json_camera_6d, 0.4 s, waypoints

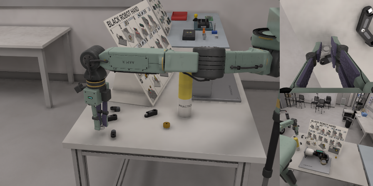R -143 108 1106, 2 91 42, 41 -40 82, 20. Base. Camera 609, -2 -90 -43
{"arm": {"position": [-0.143, 0.108, 1.106], "rotation": [-0.912, -0.156, 0.379, 0.409, -0.396, 0.822], "gripper": 0.020}, "base": [0.000, 0.000, 0.000]}

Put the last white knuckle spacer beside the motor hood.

{"arm": {"position": [-0.054, 0.011, 1.157], "rotation": [-0.820, -0.227, 0.526, 0.572, -0.364, 0.735], "gripper": 0.000}, "base": [0.000, 0.000, 0.000]}
